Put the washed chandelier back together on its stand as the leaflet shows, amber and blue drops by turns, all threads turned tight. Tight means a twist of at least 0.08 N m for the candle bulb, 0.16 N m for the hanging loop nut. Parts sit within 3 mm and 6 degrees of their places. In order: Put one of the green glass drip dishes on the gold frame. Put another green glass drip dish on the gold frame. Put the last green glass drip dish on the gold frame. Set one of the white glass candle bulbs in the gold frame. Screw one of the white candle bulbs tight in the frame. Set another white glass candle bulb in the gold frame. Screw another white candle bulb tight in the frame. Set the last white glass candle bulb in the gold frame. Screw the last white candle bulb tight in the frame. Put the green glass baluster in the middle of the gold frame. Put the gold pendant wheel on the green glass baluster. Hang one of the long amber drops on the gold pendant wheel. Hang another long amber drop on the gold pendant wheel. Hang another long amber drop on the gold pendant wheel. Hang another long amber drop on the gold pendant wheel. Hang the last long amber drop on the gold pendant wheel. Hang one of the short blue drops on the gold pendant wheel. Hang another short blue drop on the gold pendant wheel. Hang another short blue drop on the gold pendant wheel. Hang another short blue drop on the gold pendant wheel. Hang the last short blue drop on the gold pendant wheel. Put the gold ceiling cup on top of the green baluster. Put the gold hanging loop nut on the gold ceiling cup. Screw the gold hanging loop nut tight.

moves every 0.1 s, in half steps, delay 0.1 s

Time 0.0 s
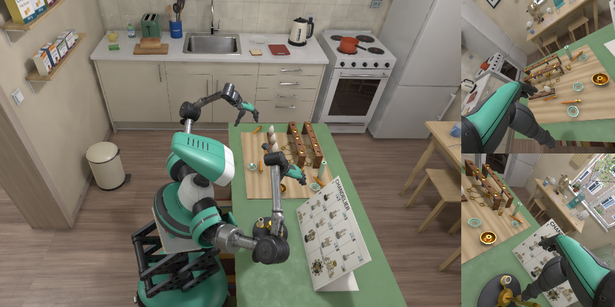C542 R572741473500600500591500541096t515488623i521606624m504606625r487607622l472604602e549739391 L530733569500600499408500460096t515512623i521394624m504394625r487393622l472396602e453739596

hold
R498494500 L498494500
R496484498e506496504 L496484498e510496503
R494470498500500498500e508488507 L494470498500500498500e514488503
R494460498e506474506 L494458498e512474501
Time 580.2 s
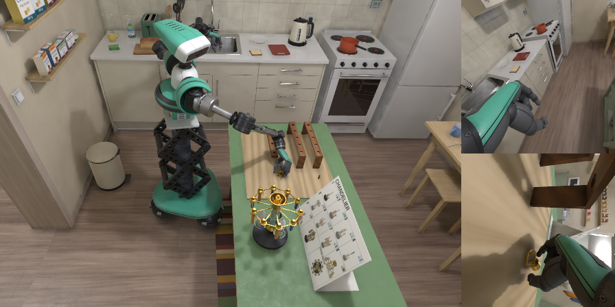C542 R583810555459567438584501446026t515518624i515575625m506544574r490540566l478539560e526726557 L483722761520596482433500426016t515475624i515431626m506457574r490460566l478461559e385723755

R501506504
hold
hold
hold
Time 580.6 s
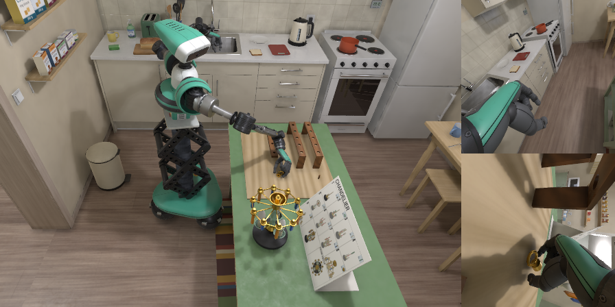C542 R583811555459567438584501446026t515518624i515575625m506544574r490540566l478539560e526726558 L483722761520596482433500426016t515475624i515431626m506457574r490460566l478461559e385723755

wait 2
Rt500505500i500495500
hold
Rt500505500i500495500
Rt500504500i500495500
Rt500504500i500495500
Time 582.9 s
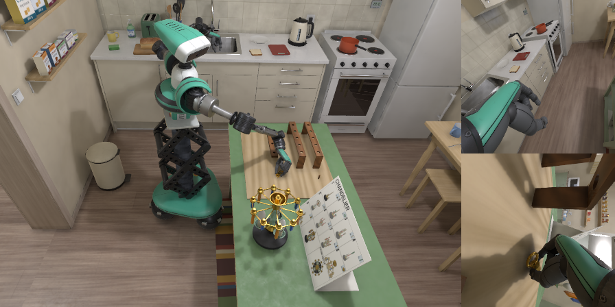C542 R583811555459567438584501446008t515529624i515561625m507544567r490540559l479540554e526726558 L483722761520596482433500426016t515475624i515431626m506457574r490460566l478461559e385723755

R500482500m500500497r500501498l500501498
R500474500
R500472500e500480493
R500478500m500501499r499502499l500501499
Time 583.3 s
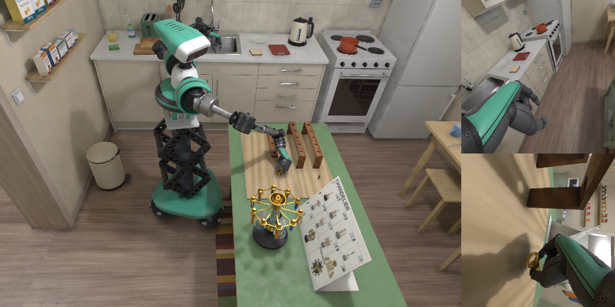C542 R583807555459567438584501446008t515529624i515561625m507544564r490541557l478541551e526724557 L483722761520596482433500426016t515475624i515431626m506457574r490460566l478461559e385723755

hold
R500496500
hold
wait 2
R503486493503502498500
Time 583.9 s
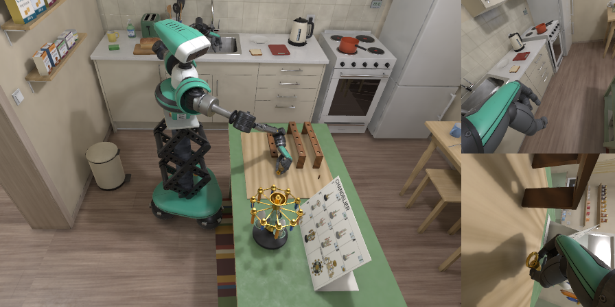C542 R583805555459567438584501446009t515529624i515561625m507545563r490542556l478542551e526723556 L483722761520596482433500426016t515475624i515431626m506457574r490460566l478461559e386723755

R504472485508506494500
R508454473513510491500
R506442462517514486500
R506430448522516483500
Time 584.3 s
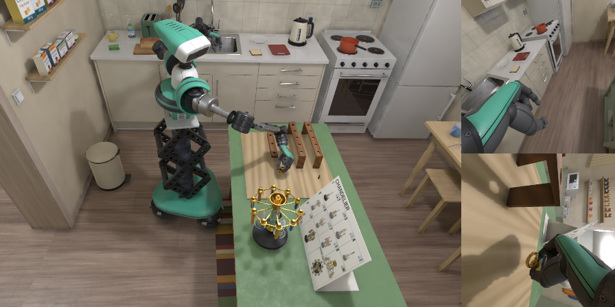C542 R584799552459572444581501442009t515529624i515561625m507545563r490542556l478542551e524720552 L483722761520596482433500426016t515475624i515431626m506457574r490460566l478461559e386723755

R503424440525518481500
R502424434524520479500
R499426433525522476500
R494430434525522476500
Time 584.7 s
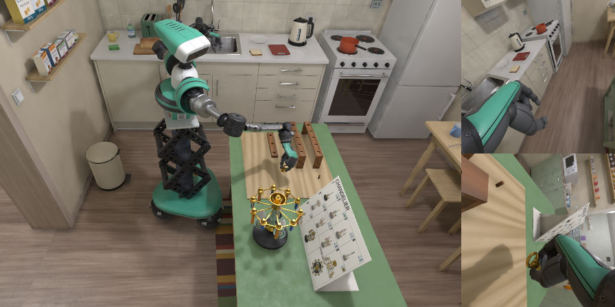C542 R585785540465586463573500432009t515529624i515561625m507545563r490542556l478542551e513715538 L483722761520596482433500426016t515475624i515431626m506457574r490460566l478461559e385723755

R492432433524522474500
R492434433521520474500
R490438432521520474500
R486440432520520472500
